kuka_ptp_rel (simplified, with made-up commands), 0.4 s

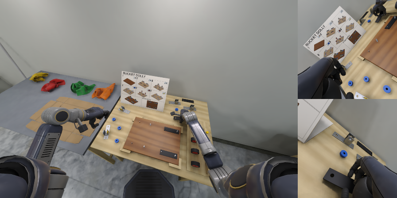R joints 55 21 -68 77 0 -53 33, 534 -264 27, 1 0 -100, 96 -28 1, 16, tips 17 25 107, 17 67 108, 6 44 67, -10 42 60, -22 41 54. L joints 94 42 -82 115 63 -80 -25, 400 280 220, 0 0 -100, -82 57 0, 27, tips 16 -18 106, 16 -76 108, 6 -44 74, -10 -40 66, -21 -39 59. Torso joints 700. Base. Head 0 49. Camera 111 1 758, 66 0 -75, 0 -100 0

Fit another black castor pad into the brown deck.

R: PTP_REL {A1 8.10, A2 -0.92, A3 -5.04, A4 8.41, A5 12.55, A6 -2.33, A7 -20.90}
R: GRIP(0.8)
R: SET_thumb({thumb_x -0.4, thumb_y 2.5, thumb_z -1.4})
R: SET_index({index_x 0.5, index_y -2.1, index_z -1.0})
R: SET_middle({middle_x 0.0, middle_y 1.2, middle_z -2.6})
R: SET_ring({ring_x 0.0, ring_y 0.9, ring_z -1.4})
R: SET_little({little_x 0.3, little_y 0.5, little_z -1.0})
L: PTP_REL {A1 -0.08, A2 0.01, A3 0.02, A4 -0.04, A5 -0.02, A6 0.02, A7 0.03}
L: GRIP(27.0)
